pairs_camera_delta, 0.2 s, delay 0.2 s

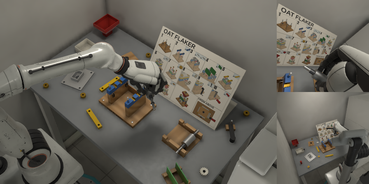R 43 -8 1329, 16 64 75, 97 -25 1, 26, tips 22 42 176, 33 89 178, 9 89 177, -14 60 80, -31 60 73. Base. Camera 2101, -2 -63 -78

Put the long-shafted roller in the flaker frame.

position x=-57 y=-20 z=+38 rotation rx=+0.1 ry=-13.6 rz=-11.7 grip=-15 thumb thumb_x=+3 thumb_y=+29 thumb_z=-10 index index_x=-2 index_y=-16 index_z=-6 middle middle_x=-1 middle_y=-13 middle_z=-6 ring ring_x=+0 ring_y=+0 ring_z=+0 little little_x=+1 little_y=+0 little_z=+0 | base forward=+0 left=+0 turn_left=+0.0
